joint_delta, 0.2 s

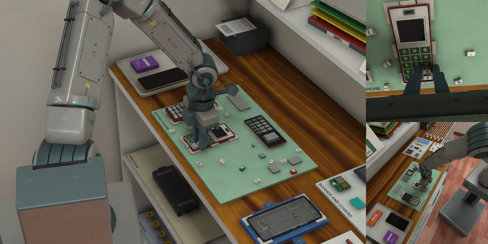R joints 16 46 -40 117 50 36 -17, 360 -332 32, 0 0 -100, -96 -28 0, 20. Torso joints 567. Base. Camera -818 -54 1094, 76 -15 -64, -19 -98 0

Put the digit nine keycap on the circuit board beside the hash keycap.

R500500500500500500501500 B500500500
